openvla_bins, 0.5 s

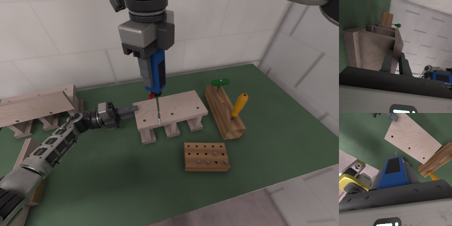R -36 -89 344, 1 65 76, 47 -67 57, 42. L -133 -9 566, 96 -23 19, 0 -64 -77, 18. Base. Head 0 50. Camera 535, 0 -64 -77

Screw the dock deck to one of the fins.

98 118 141 129 116 113 73 128 128 128 128 128 128 1 128 128 128 128 128
